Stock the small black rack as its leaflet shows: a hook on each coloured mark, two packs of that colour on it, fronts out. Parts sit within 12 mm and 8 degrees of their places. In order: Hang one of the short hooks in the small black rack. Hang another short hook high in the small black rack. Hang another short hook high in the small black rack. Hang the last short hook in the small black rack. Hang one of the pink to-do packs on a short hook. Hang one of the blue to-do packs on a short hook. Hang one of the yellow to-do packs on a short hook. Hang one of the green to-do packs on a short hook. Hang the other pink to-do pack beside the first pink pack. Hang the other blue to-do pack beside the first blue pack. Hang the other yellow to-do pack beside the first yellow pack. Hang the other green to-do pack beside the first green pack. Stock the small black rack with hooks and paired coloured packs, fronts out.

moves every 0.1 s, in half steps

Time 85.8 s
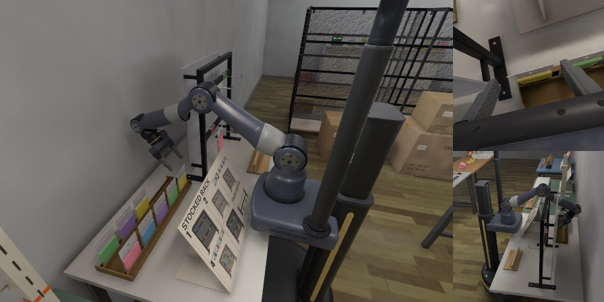C532 R452645455561578484474500403090e488561441

R523544496499498498500
R525552495
R520548496
R513528497
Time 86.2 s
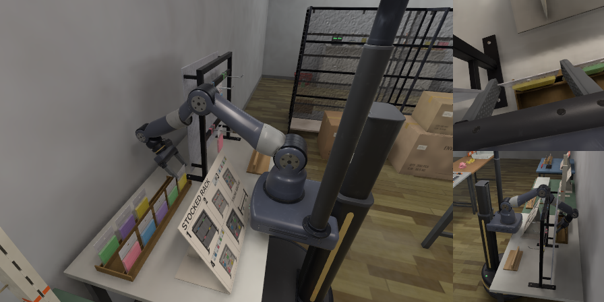C532 R456654454562577484475500403090e487563441

R507512499
hold
hold
R501498502500500500496
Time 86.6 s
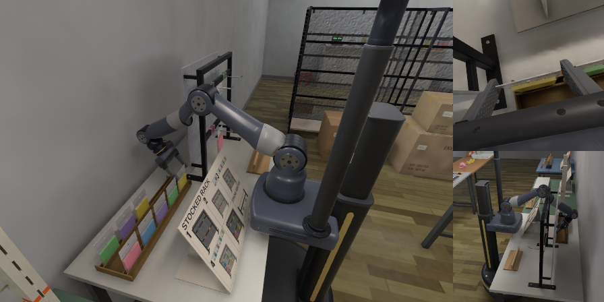C532 R456656454561577484475500403089e487564441

hold
R502498499500500500496
R502498499
R503498500500500500496
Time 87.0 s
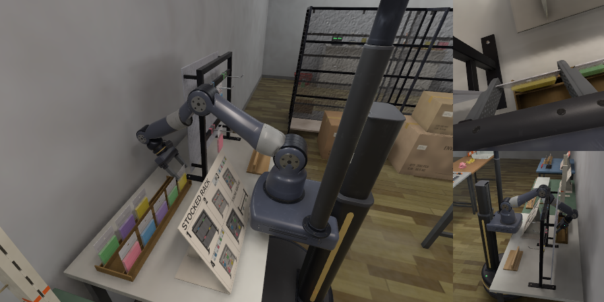C532 R456656454562577484475500403082e487564441

R501500502
R501500502500500500496
hold
hold
R502472499
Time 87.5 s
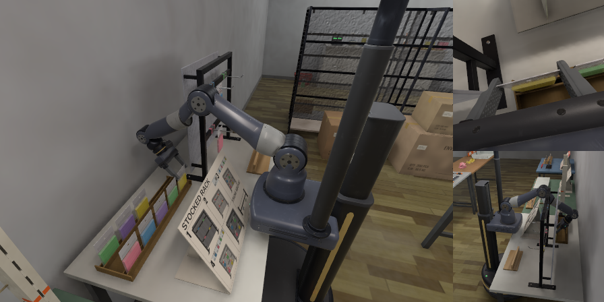C532 R456656454562577484475500403081e487564441

R503446500503502503500
R506428500509510508500
R511424501517520514500
R524410488527532522500
